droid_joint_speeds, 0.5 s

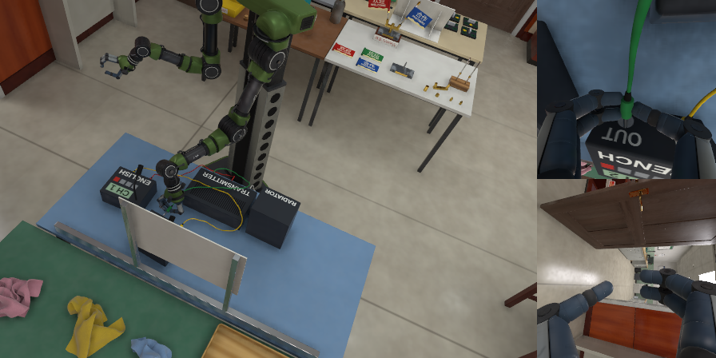R joints 26 -10 125 0 -80 -1, 528 -433 287, 87 -41 -26, 24 -11 96, 32, tips 0 -25 129, 12 24 131, -12 24 131. L joints 4 15 72 -32 -89 -65, 586 305 47, 25 -6 -97, -39 91 -16, 9, tips 0 14 128, 12 -12 130, -12 -12 131. Torso joints 738. Base. Camera 1024 1222 1631, -47 -41 -78, -79 59 16

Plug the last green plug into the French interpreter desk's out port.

[0.00, 0.00, 0.00, 0.00, 0.00, 0.00, 0.75, 0.000, 0.000, 0.000, 0.000, 0.000, 0.000, 0.000, 0.000, 0.000, 0.00, 0.02, -0.13, 0.00, 0.09, 0.06, 1.00, 0.000, 0.000, 0.000, 0.000, 0.000, 0.000, 0.000, 0.000, 0.000, 0.000, 0.000, 0.000, 0.000]
